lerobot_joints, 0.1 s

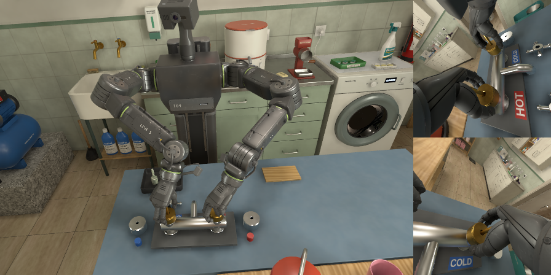R joints 109 10 -128 82 75 -66 107, 617 -72 92, 0 -1 -100, 87 -49 0, 48, tips 12 8 104, 20 69 105, 4 68 106, -8 35 47, -18 35 43. L joints 98 29 -112 76 110 -38 -14, 621 78 92, -1 2 -100, -59 81 2, 48, tips 13 -9 104, 20 -70 105, 5 -69 105, -8 -36 47, -18 -35 43. Torso joints 679. Base. Camera 1135 67 735, -82 -1 -57, 3 100 -6
{"right_j1.pos": 109.0, "right_j2.pos": 10.3, "right_j3.pos": -128.1, "right_j4.pos": 82.4, "right_j5.pos": 74.9, "right_j6.pos": -66.3, "right_j7.pos": 107.2, "right_grip.pos": 59, "right_thumb_x.pos": 11.7, "right_thumb_y.pos": 8.2, "right_thumb_z.pos": 104.3, "right_index_x.pos": 20.1, "right_index_y.pos": 68.7, "right_index_z.pos": 105.3, "right_middle_x.pos": 4.4, "right_middle_y.pos": 67.8, "right_middle_z.pos": 105.7, "right_ring_x.pos": -8.3, "right_ring_y.pos": 35.0, "right_ring_z.pos": 47.2, "right_little_x.pos": -18.2, "right_little_y.pos": 35.1, "right_little_z.pos": 42.6, "left_j1.pos": 97.9, "left_j2.pos": 29.0, "left_j3.pos": -112.4, "left_j4.pos": 76.2, "left_j5.pos": 109.9, "left_j6.pos": -38.4, "left_j7.pos": -14.5, "left_grip.pos": 59, "left_thumb_x.pos": 13.0, "left_thumb_y.pos": -9.4, "left_thumb_z.pos": 104.4, "left_index_x.pos": 20.1, "left_index_y.pos": -70.3, "left_index_z.pos": 105.2, "left_middle_x.pos": 5.0, "left_middle_y.pos": -68.8, "left_middle_z.pos": 105.2, "left_ring_x.pos": -8.2, "left_ring_y.pos": -35.7, "left_ring_z.pos": 46.9, "left_little_x.pos": -18.2, "left_little_y.pos": -34.6, "left_little_z.pos": 43.0, "t1.pos": 679.3, "forward.pos": 0.0, "left.pos": 0.0, "turn_left.pos": 0.0}

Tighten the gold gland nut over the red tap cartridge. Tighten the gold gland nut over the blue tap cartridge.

{"right_j1.pos": 107.5, "right_j2.pos": 20.8, "right_j3.pos": -124.5, "right_j4.pos": 89.2, "right_j5.pos": 66.4, "right_j6.pos": -50.6, "right_j7.pos": 83.0, "right_grip.pos": 60, "right_thumb_x.pos": 11.6, "right_thumb_y.pos": 7.6, "right_thumb_z.pos": 104.2, "right_index_x.pos": 20.1, "right_index_y.pos": 68.5, "right_index_z.pos": 105.3, "right_middle_x.pos": 4.4, "right_middle_y.pos": 68.9, "right_middle_z.pos": 105.7, "right_ring_x.pos": -8.3, "right_ring_y.pos": 34.5, "right_ring_z.pos": 48.1, "right_little_x.pos": -17.9, "right_little_y.pos": 35.1, "right_little_z.pos": 42.5, "left_j1.pos": 108.1, "left_j2.pos": 25.2, "left_j3.pos": -126.8, "left_j4.pos": 86.8, "left_j5.pos": 80.9, "left_j6.pos": -32.9, "left_j7.pos": 46.0, "left_grip.pos": 59, "left_thumb_x.pos": 13.0, "left_thumb_y.pos": -8.8, "left_thumb_z.pos": 104.4, "left_index_x.pos": 20.1, "left_index_y.pos": -69.1, "left_index_z.pos": 105.2, "left_middle_x.pos": 5.0, "left_middle_y.pos": -68.4, "left_middle_z.pos": 105.2, "left_ring_x.pos": -8.2, "left_ring_y.pos": -34.8, "left_ring_z.pos": 49.8, "left_little_x.pos": -18.2, "left_little_y.pos": -34.6, "left_little_z.pos": 44.5, "t1.pos": 679.8, "forward.pos": 0.0, "left.pos": -0.1, "turn_left.pos": 0.0}
